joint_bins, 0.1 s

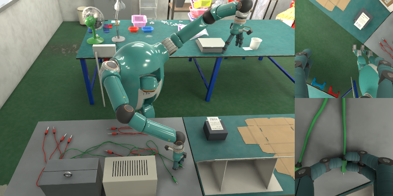R joints 88 39 -94 70 90 -58 -62, 571 -130 -1, 11 5 -99, -39 92 1, 4, tips 0 -11 128, 12 10 128, -12 10 130. L joints 154 84 -112 79 -57 115 -66, 398 382 522, 0 0 -100, 0 -100 0, 126, tips 0 75 145, 12 -74 147, -12 -74 147. Torso joints 471. Base. Camera 947 -673 1052, -59 47 -65, 61 79 2

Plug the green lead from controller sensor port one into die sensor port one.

129 129 129 130 128 127 129 0 128 128 128 128 128 128 128 127 128 128 128 128 128 128 128 128 255 128 128 128 128 128 128 128 128 128 128 128 128 128
